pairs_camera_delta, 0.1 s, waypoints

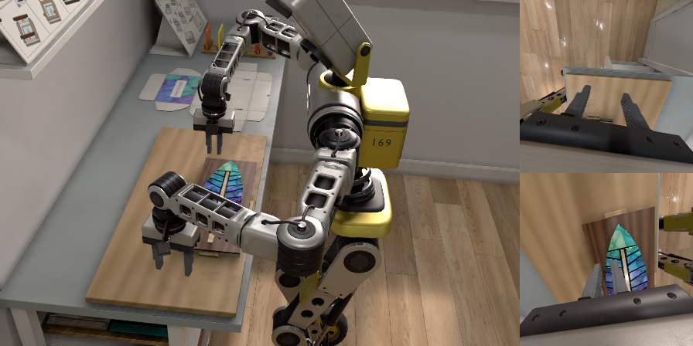R -132 -69 1702, -4 80 59, 99 9 -6, 17. L -186 201 1263, -3 80 60, -96 -18 19, 56. Base. Camera 1097, 3 -80 -60

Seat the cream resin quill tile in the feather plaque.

R: position x=-5 y=-106 z=+101 rotation rx=+0.4 ry=+0.2 rz=-0.3 | L: position x=+1 y=+0 z=+0 rotation rx=-0.6 ry=+0.2 rz=+0.5 | base forward=+0 left=+0 turn_left=+0.0
